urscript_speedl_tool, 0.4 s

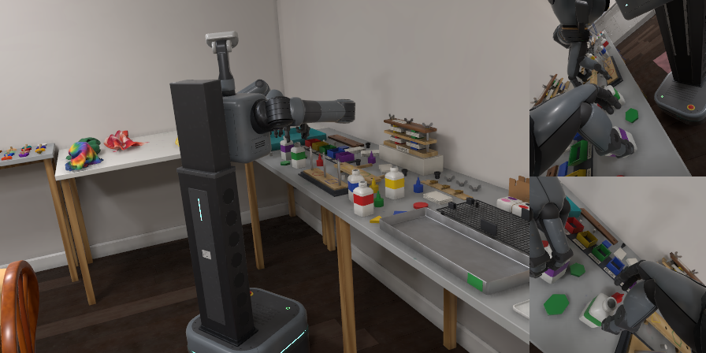R 94 527 2283, 1 100 0, 88 0 47, 66, tips 17 5 124, 27 88 125, 6 88 124, -13 40 67. L -7 527 2422, 0 100 0, -45 0 89, 66, tips 17 -5 124, 27 -88 125, 6 -88 124, -13 -40 67. Base. Camera 669, -3 29 96, 100 10 0

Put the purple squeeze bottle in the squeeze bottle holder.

speedl(in_tool([0.001, -0.001, 0.036, 0.01, 0.02, 0.03]), a=5) # right
rq_move(78) # right
set_thumb([0.000, 0.000, 0.000]) # right
set_index([0.000, 0.000, 0.000]) # right
set_middle([0.000, 0.000, 0.000]) # right
set_ring([0.000, 0.000, 0.000]) # right
speedl(in_tool([-0.031, -0.006, 0.001, -0.01, 0.01, 0.01]), a=5) # left
rq_move(78) # left
set_thumb([0.000, 0.000, 0.000]) # left
set_index([0.000, 0.000, 0.000]) # left
set_middle([0.000, 0.000, 0.000]) # left
set_ring([0.000, 0.000, 0.000]) # left
set_base([0.000, 0.000, 0.000])
